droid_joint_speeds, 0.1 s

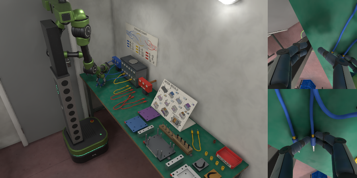R joints -38 1 70 38 -88 71, 297 33 836, -5 -6 -100, 79 -62 0, 12, tips 0 -14 143, 12 15 144, -12 16 145. L joints -16 -36 118 11 -58 164, 223 158 928, -25 6 -97, 84 -49 -25, 29, tips 0 23 145, 12 -22 146, -12 -22 147. Torso joints 832. Base. Camera -433 -1836 2150, 43 70 -57, 85 -53 -1

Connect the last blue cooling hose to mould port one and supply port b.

[0.00, 0.00, 0.00, 0.00, 0.00, 0.00, 0.96, 0.000, 0.066, -0.030, 0.000, -0.055, -0.020, 0.000, -0.056, -0.018, 0.00, 0.00, 0.00, 0.00, 0.00, 0.00, 0.77, 0.000, 0.000, 0.000, 0.000, 0.000, 0.000, 0.000, 0.000, 0.000, 0.000, 0.000, 0.000, 0.00]
